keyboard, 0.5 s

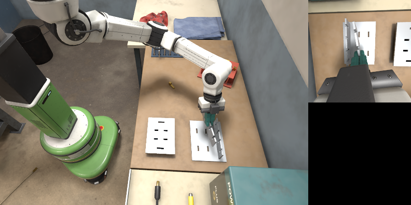R 219 713 375, 4 92 -38, -99 0 -12, 6. Base. Camera 823, -2 83 56, 100 3 0

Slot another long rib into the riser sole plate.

> d4 f39 s28 e8 x6
